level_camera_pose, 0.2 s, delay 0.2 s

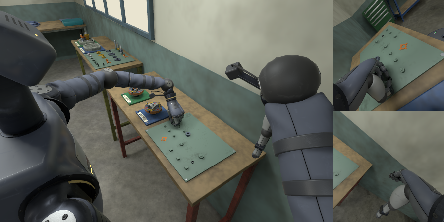R 247 316 303, 0 100 0, 83 0 56, 96, tips 15 -12 123, 21 106 124, 4 106 125, -13 107 122, -28 104 102. L 38 674 783, 0 100 0, -46 0 89, 1, tips 17 -34 106, 18 -57 108, 6 -43 71, -10 -40 63, -21 -39 57. Base. Camera 672, 0 60 80, 100 0 0
R562579326500600500583500556096t500500500i500500500m500500500r500500500l500500500 L509668446500600500454500589001t500500500i500500500m500500500r500500500l500500500 B500500500

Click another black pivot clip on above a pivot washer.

L510664446500600500454500589000t501497498i500504498m500500496r500499496l500499497
